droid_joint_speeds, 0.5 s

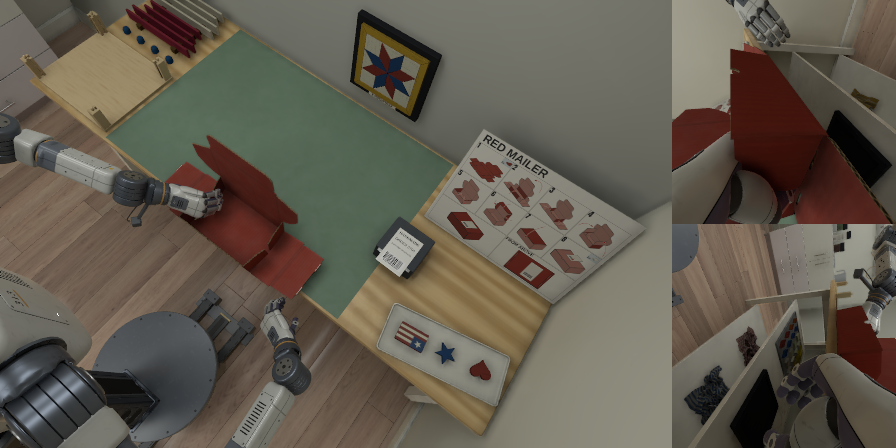R joints -23 45 5 103 96 -51 -125, 415 -332 734, 65 8 -75, -7 100 4, 37, tips 15 21 124, 21 73 125, 4 73 125, -13 74 121, -28 76 109. L joints 55 40 -89 111 13 -33 -6, 532 28 819, 73 -1 -68, 0 100 -1, 0, tips 18 -46 120, 20 -58 125, 4 -56 124, -12 -54 121, -27 -57 109. Torso joints 682. Base. Camera 313 -511 1837, 34 20 -92, 60 -80 5

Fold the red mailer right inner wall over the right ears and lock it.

[0.04, 0.00, -0.02, -0.03, 0.00, -0.02, 0.01, 0.61, 0.000, 0.000, 0.000, 0.000, 0.000, 0.000, 0.000, 0.000, 0.000, 0.000, 0.000, 0.000, 0.000, 0.000, 0.000, 0.00, 0.00, 0.00, 0.00, 0.00, 0.00, 0.00, 1.00, 0.000, 0.000, 0.000, 0.000, 0.000, 0.000, 0.000, 0.000, 0.000, 0.000, 0.000, 0.000, 0.000, 0.000, 0.000, 0.000, 0.000, 0.000, 0.000]
